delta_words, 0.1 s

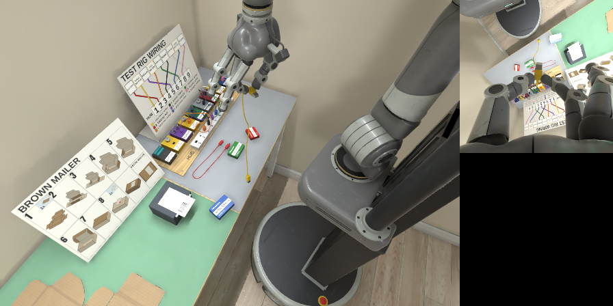R 56 453 537, 1 100 2, -87 2 -50, 11, tips 0 -15 175, 30 100 173, 0 19 177, -30 100 174. Base. Camera 1777, 0 82 58, 100 0 0

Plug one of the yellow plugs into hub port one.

R right 6 down 1 away 6 ccw 2 close 11t500503499i500500500m500494498r500500500 B500500500
